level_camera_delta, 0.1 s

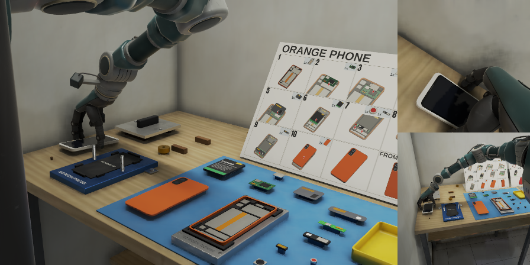R -275 391 1110, -2 100 -6, -73 3 68, 80, tips 15 -1 124, 24 94 126, 6 94 125, -10 40 66, -22 39 60. Base. Camera 409, 0 31 95, 100 -1 0

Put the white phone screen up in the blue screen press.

R500500500500500500496t500504500i500498500m500497500r500500501l500500500 B500500500
